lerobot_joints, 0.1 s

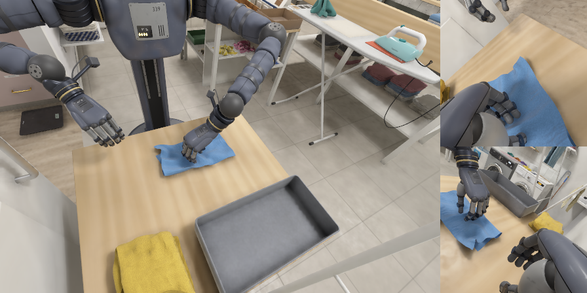R joints 67 82 -79 135 53 -38 47, 444 -214 902, 12 24 -96, 91 37 21, 31, tips 15 24 124, 21 69 125, 4 70 125, -13 70 122, -28 72 109. L joints 87 26 -106 83 117 -43 -48, 535 10 815, 0 0 -100, -1 100 0, 22, tips 15 -27 125, 21 -64 125, 4 -63 125, -12 -63 122, -28 -64 109. Torso joints 626. Base. Camera 929 -160 1389, -52 36 -77, 44 89 12
{"right_j1.pos": 66.8, "right_j2.pos": 81.6, "right_j3.pos": -79.4, "right_j4.pos": 134.8, "right_j5.pos": 53.2, "right_j6.pos": -38.4, "right_j7.pos": 47.4, "right_grip.pos": 32, "right_thumb_x.pos": 15.4, "right_thumb_y.pos": 23.7, "right_thumb_z.pos": 124.2, "right_index_x.pos": 20.7, "right_index_y.pos": 69.3, "right_index_z.pos": 125.4, "right_middle_x.pos": 3.9, "right_middle_y.pos": 69.8, "right_middle_z.pos": 125.5, "right_ring_x.pos": -12.7, "right_ring_y.pos": 69.7, "right_ring_z.pos": 121.7, "right_little_x.pos": -27.6, "right_little_y.pos": 71.9, "right_little_z.pos": 109.4, "left_j1.pos": 87.1, "left_j2.pos": 26.3, "left_j3.pos": -106.4, "left_j4.pos": 83.5, "left_j5.pos": 117.1, "left_j6.pos": -42.7, "left_j7.pos": -47.6, "left_grip.pos": 23, "left_thumb_x.pos": 15.2, "left_thumb_y.pos": -27.1, "left_thumb_z.pos": 124.6, "left_index_x.pos": 20.7, "left_index_y.pos": -64.4, "left_index_z.pos": 125.2, "left_middle_x.pos": 4.1, "left_middle_y.pos": -63.3, "left_middle_z.pos": 125.5, "left_ring_x.pos": -12.5, "left_ring_y.pos": -62.6, "left_ring_z.pos": 121.6, "left_little_x.pos": -28.0, "left_little_y.pos": -64.3, "left_little_z.pos": 109.2, "t1.pos": 626.2, "forward.pos": 0.0, "left.pos": 0.0, "turn_left.pos": 0.0}

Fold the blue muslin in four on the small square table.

{"right_j1.pos": 66.8, "right_j2.pos": 81.5, "right_j3.pos": -79.4, "right_j4.pos": 134.7, "right_j5.pos": 53.3, "right_j6.pos": -38.4, "right_j7.pos": 47.3, "right_grip.pos": 32, "right_thumb_x.pos": 15.3, "right_thumb_y.pos": 23.8, "right_thumb_z.pos": 124.2, "right_index_x.pos": 20.6, "right_index_y.pos": 69.2, "right_index_z.pos": 125.5, "right_middle_x.pos": 3.8, "right_middle_y.pos": 69.8, "right_middle_z.pos": 125.5, "right_ring_x.pos": -12.6, "right_ring_y.pos": 69.3, "right_ring_z.pos": 121.6, "right_little_x.pos": -27.4, "right_little_y.pos": 71.5, "right_little_z.pos": 109.3, "left_j1.pos": 86.9, "left_j2.pos": 26.2, "left_j3.pos": -106.5, "left_j4.pos": 83.3, "left_j5.pos": 117.1, "left_j6.pos": -42.8, "left_j7.pos": -47.7, "left_grip.pos": 13, "left_thumb_x.pos": 15.2, "left_thumb_y.pos": -32.7, "left_thumb_z.pos": 124.6, "left_index_x.pos": 20.7, "left_index_y.pos": -60.4, "left_index_z.pos": 125.2, "left_middle_x.pos": 4.1, "left_middle_y.pos": -57.8, "left_middle_z.pos": 125.5, "left_ring_x.pos": -12.5, "left_ring_y.pos": -57.6, "left_ring_z.pos": 121.6, "left_little_x.pos": -27.5, "left_little_y.pos": -59.3, "left_little_z.pos": 109.2, "t1.pos": 626.1, "forward.pos": 0.2, "left.pos": 0.0, "turn_left.pos": 0.0}
